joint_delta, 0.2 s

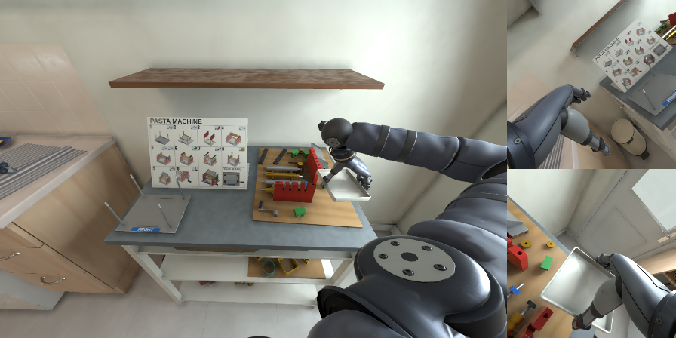R joints 54 99 -54 122 73 -113 137, 309 -529 140, 3 6 -100, -45 -89 -7, 96, tips 16 -18 120, 21 113 120, 4 112 123, -12 112 120, -28 104 102. L joints 75 43 -36 56 97 -76 -46, 693 321 255, 24 -29 -93, -59 72 -38, 96, tips 15 12 123, 21 -106 124, 4 -106 125, -13 -107 122, -28 -104 102. Torso joints 679. Base. Head -33 39. Camera 121 -47 542, 65 -43 -63, -55 -84 0

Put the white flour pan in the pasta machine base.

R531483551515518491409500t497511502i500489504m500493501r500494502l500500500 L500499500498500500499500 B500500500 E501500
